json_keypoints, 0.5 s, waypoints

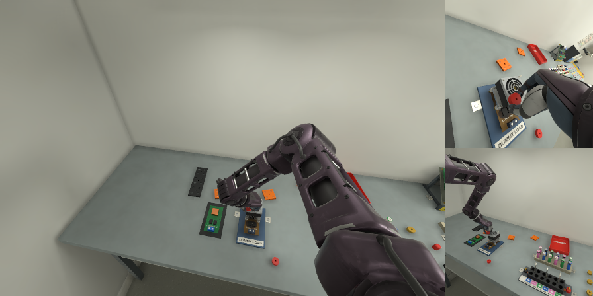R 445 -287 110, 0 0 -100, 2 -100 0, 11, tips 12 22 104, 13 54 106, 6 37 57, -8 34 51, -18 33 46. Base. Camera 128 -36 759, 69 -30 -66, -41 -91 0
{"arm": {"points": [445.3, -287.7, 230.0, 445.1, -272.1, 110.0, 445.8, -302.8, 110.0], "thumb": [12.4, 22.0, 104.4], "index": [12.6, 53.6, 105.5], "middle": [5.5, 37.0, 56.8], "ring": [-8.2, 33.9, 50.6], "little": [-17.9, 33.3, 45.6]}, "base": [0.0, 0.0, 0.000]}

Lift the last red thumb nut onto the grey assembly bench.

{"arm": {"points": [445.9, -288.5, 230.3, 437.5, -282.4, 110.4, 454.4, -293.0, 110.3], "thumb": [13.2, 28.9, 103.1], "index": [13.7, 44.4, 102.9], "middle": [5.5, 37.0, 54.6], "ring": [-8.2, 34.7, 49.6], "little": [-17.6, 34.1, 44.5]}}
